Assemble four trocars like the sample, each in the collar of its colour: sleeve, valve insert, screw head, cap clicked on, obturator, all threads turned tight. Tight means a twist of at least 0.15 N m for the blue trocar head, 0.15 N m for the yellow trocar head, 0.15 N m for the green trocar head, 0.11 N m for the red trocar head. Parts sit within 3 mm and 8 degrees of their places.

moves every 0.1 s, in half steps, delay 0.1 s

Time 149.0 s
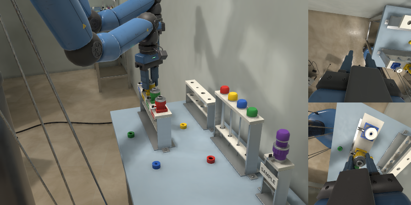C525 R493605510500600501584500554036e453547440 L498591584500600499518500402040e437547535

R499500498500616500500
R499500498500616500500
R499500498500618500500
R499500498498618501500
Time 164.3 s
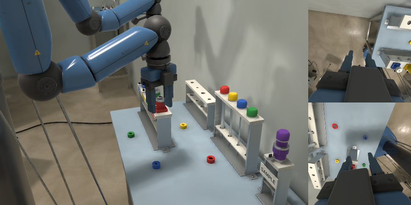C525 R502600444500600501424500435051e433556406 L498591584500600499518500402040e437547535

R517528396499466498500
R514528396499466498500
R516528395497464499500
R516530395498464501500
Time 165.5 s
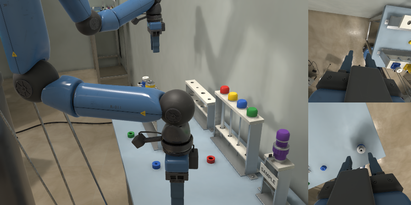C525 R511629387500600500498500400051e435556406 L498591584500600499518500402040e437547535

R502526499500492500500
hold
hold
hold
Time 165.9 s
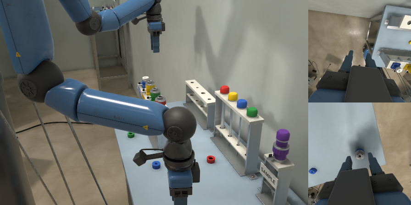C525 R511634386500600500503500400051e436556406 L498591584500600499518500402040e437547535

hold
hold
R497520499500498500500
R497538499
R499542498
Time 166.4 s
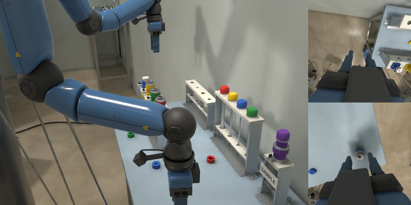C525 R511637386500600500504500400051e437556405 L498591584500600499518500402040e437547535

R499536498499500498460
R498522501499500498460
R500508500500500500460
R500500500500500500460
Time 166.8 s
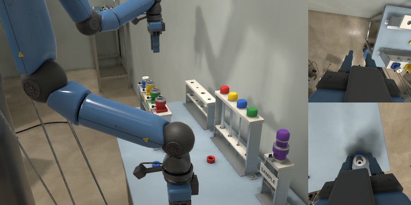C525 R511644386500600500504500400036e439556405 L498591584500600500518500402040e437547535

R500500500500500500490
R500500500500500500490
R500500500500500500490
hold
hold
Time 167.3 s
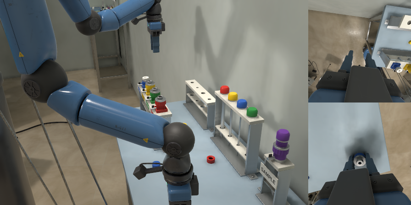C525 R511644386500600500504500400035e439556405 L498591584500600499518500402040e437547535

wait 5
R500502500
hold
hold
R498482501500488500500
R498460504500474500500
R492440519500454500500
R485432537500436500500
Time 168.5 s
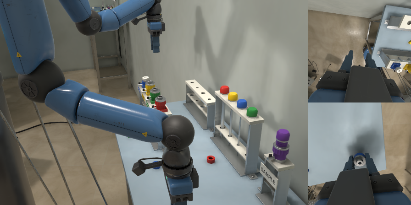C525 R510636388501600500524500403035e435556406 L498591584500600500518500402040e437547535

R473438560500428500500
R467452581500426500500
R462464593501426502500
R462468595501428502500
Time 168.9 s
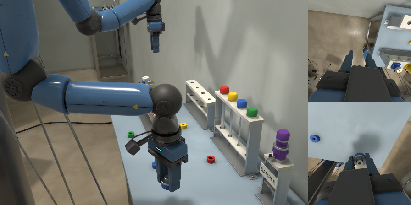C525 R503625404500600500572499430035e424555406 L498591584500600499518500402040e437547535

R461470598500428500500
R461472598501428502500
R464470599501426502500
R466470599503426501500
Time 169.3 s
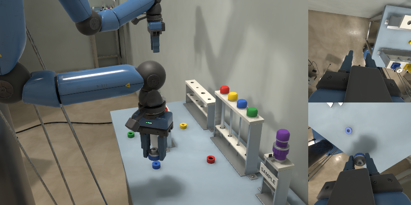C525 R495618425500600499598499478035e419554401 L498591584500600500518500402040e437547535

R469470600503426501500
R473468603501426502500
R476468603501426502500
R478470604501426502500
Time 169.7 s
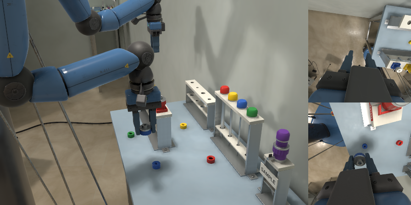C525 R489611447500600499594500534035e425555399 L498591584500600500518500402040e437547535

R481470605503428501500
R485468607503426501500
R489468607500426500500
R494468606500426500500
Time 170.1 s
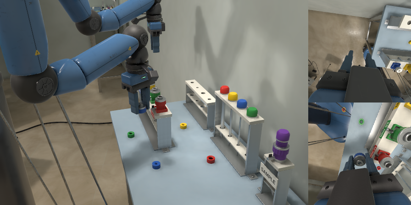C525 R485604470500600500562500579035e436556408 L498591584500600500518500402040e437547535

R498468606501428502500
R502468604501428502500
R505468605500428500500
R506468604502430499500
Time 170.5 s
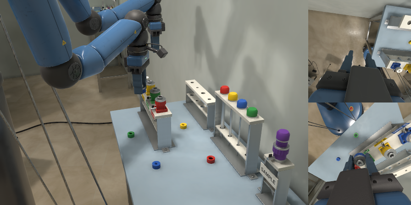C525 R485597493500600499511501599035e446553426 L498591584500600500518500402040e437547535

R508468603503430501500
R508468603501428502500
R509470600500430500500
R509474593502434499500
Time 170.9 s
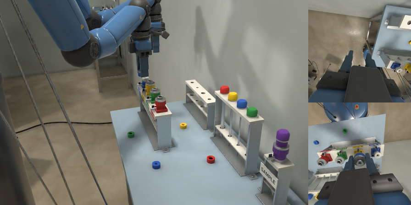C525 R487591516499600499458500591035e453545445 L498591584500600500518500402040e437547535

R507492573502440499500
R503512552502446499500
R502524527502458499500
R501526509502470499500
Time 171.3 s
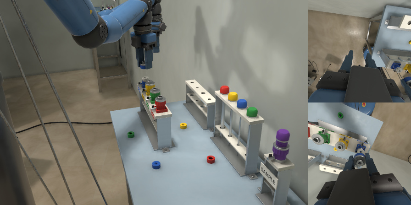C525 R488592528500600500425500567035e456538455 L498591585500600499518500402040e437547535

R500516500500484500500
hold
hold
hold
hold
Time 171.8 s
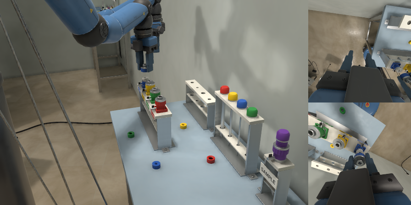C525 R488594528500600500421500561035e456538455 L498591584500600499518500402040e437547535

R499516498501502502500
R498530497
R500528496
R501520497
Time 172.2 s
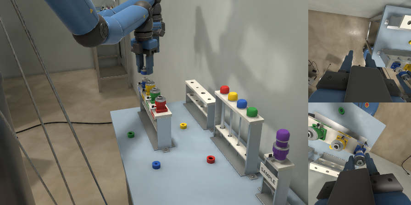C525 R488599528499600500421499562035e456538455 L498591584500600499518500402040e437547535

R500516500
R500516500
R500514500
R500514500
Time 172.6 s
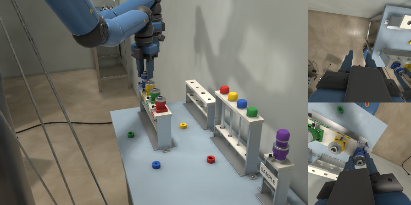C525 R488603528499600500421499562035e456538455 L498591584500600499518500402040e437547535

hold
hold
hold
R499504498500550500500
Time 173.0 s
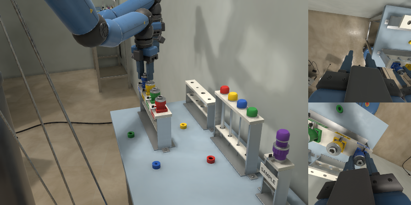C525 R488604528499600500421499562035e456538455 L498591584500600500518500402040e437547535

R500504500500600500500
R499504498500616500500
R499504498502618499500
R499504498502618499500
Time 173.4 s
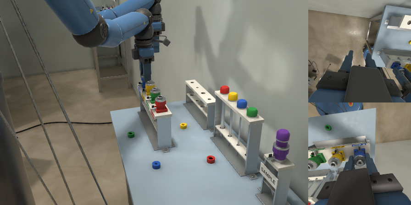C525 R488604528500600501491499600035e456539455 L498591584500600499518500402040e437547535

R500504500500618500500
R500504500500618500500
R501504497500618500500
R501504497500618500500
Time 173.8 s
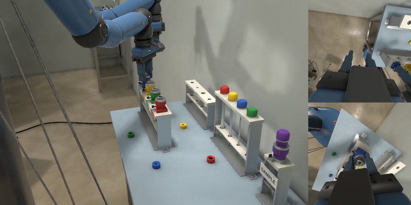C525 R488604528501600501571499570035e456539455 L498591584500600499518500402040e437547535

R501504497500620500500
R501504497500618500500
R501504497500618500500
R501504497498618501500
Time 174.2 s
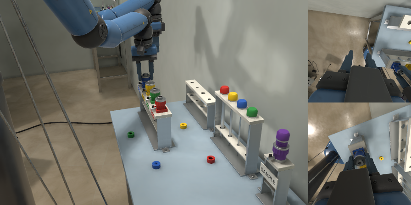C525 R488604528501600501599499489035e455539455 L498591584500600499518500402040e437547535

R501504497498618501500
R499504498500618500500
R498504497500620500500
R498504497498620501500
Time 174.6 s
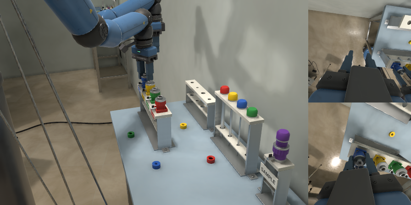C525 R488604528501600500553500415035e456538455 L498591584500600499518500402040e437547535

R498504497498618501500
R498504497498618501500
R498504497498618501500
R498504497500618500500
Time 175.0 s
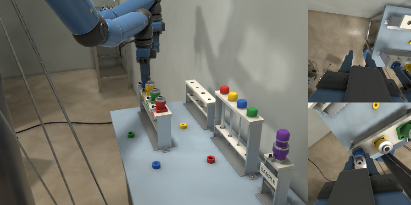C525 R488604528500600499468500405035e456538456 L498591584500600499518500402040e437547535

R498504497500618500500
R499504498499620503500
R499504498499620503500
R499504498500618500500
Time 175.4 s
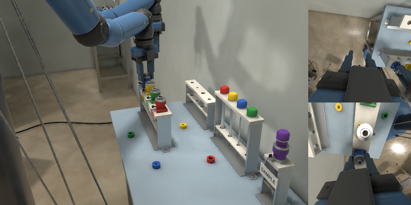C525 R488604528499600500406499466035e456538456 L498591584500600500518500402040e437547535

R497504499500610500500
R499504498500570500500
hold
hold
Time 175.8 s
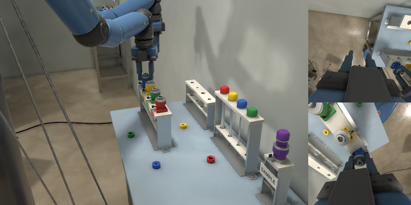C525 R488604528499600500401499517035e456538455 L498591584500600499518500402040e437547535

R499504498500502500500
hold
hold
R499504498501502502510
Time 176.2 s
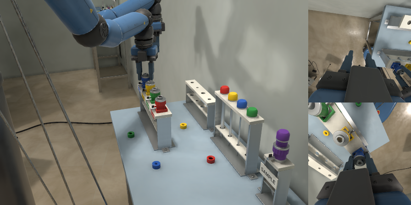C525 R488604528500600500402500518035e456538455 L498591584500600499518500402040e437547535

hold
R499504498500500500500
R499504498500490500500
R499504498500448500500
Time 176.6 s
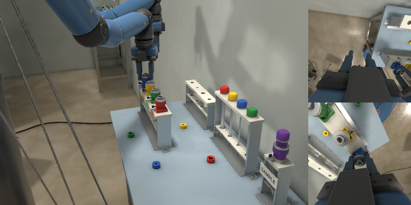C525 R488604528499600500401499516045e456538455 L498591584500600499518500402040e437547535

R500500500500406500500
R500498500500388500500
R500498500500384500500
R499498498500382500500
